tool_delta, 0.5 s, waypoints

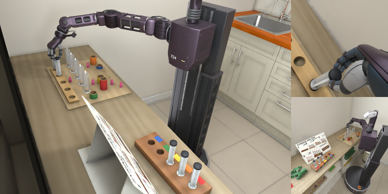R -475 625 1277, 0 100 -1, -63 0 -78, 24, tips 13 20 104, 20 57 105, 5 56 106, -8 34 56, -18 33 50. Base. Camera 765, 3 56 83, 100 -6 0

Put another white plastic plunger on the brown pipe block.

R500500483500500500483t501510498i499496499m500495498r500500498l501500498 B500500500
